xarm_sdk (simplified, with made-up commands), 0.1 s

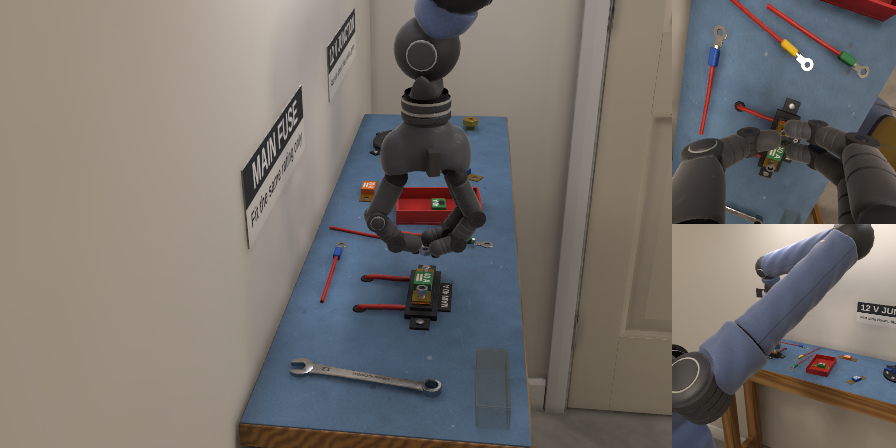R 703 -37 50, 0 0 -100, -95 -31 0, 4, tips 0 -15 159, 15 9 159, -15 13 161. Camera 617 902 550, 19 -88 -44, -98 -19 -3
arm.set_servo_cartesian([703.2, -36.7, 50.1, 179.9, 0.3, -71.8])
arm.set_gripper_position(21)
arm.move_thumb(0.0, -15.1, 158.9)
arm.move_index(15.2, 9.0, 159.2)
arm.move_middle(-15.2, 13.3, 160.8)

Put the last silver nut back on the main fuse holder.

arm.set_servo_cartesian([703.3, -37.6, 41.8, 179.9, 0.4, -77.3])
arm.set_gripper_position(0)
arm.move_thumb(0.0, -11.8, 157.1)
arm.move_index(15.2, 8.8, 159.1)
arm.move_middle(-15.2, 8.9, 158.7)
